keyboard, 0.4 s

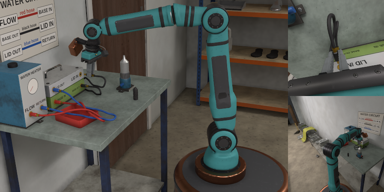R -274 615 1811, -15 99 7, -43 0 -90, 14. Camera 721, -1 38 93, 100 2 0

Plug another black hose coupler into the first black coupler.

> a1 s1 x14
